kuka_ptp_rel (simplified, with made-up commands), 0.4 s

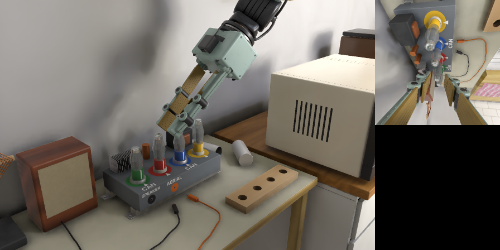R joints -13 51 96 78 42 48, 880 415 172, 13 70 -70, -98 20 1, 38. Torso joints 145. Base. Camera 319 905 469, 67 -64 -38, -69 -72 -1

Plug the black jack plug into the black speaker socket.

PTP_REL {A1 -1.84, A2 -2.25, A3 -1.19, A4 -11.63, A5 -0.13, A6 3.04}
